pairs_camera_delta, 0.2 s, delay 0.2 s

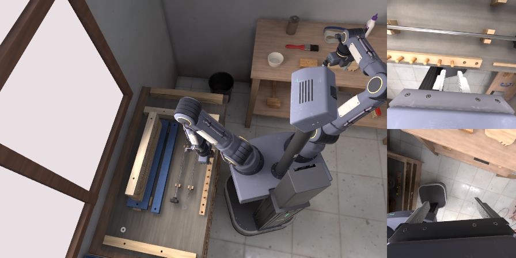R 702 -295 1331, 9 45 89, 98 -22 1, 110. L 91 175 1500, 30 47 83, 19 -88 43, 28. Base. Camera 1517, -9 -45 -89

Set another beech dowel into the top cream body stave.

R: position x=+0 y=+0 z=+0 | L: position x=+1 y=+7 z=+16 | base forward=+0 left=+0 turn_left=+0.0
